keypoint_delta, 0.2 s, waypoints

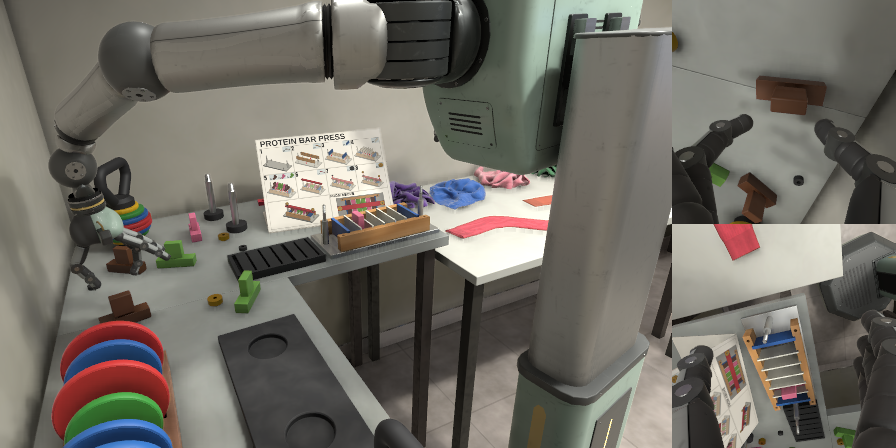R 304 287 1219, 0 100 0, 26 0 -97, 126, tips 0 -75 145, 23 74 147, 0 74 147, -23 74 147. L -473 431 791, 6 100 5, -82 8 -56, 55, tips 0 37 144, 23 -102 129, 0 -36 146, -23 -102 129. Base. Camera 548, -2 39 92, 100 4 0

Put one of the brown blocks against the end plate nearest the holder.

R500500500501500500501500500i500500500m500500500r500500500 L500500502505500501499500495t500500500i500500500m500500500r500501501 B500500500
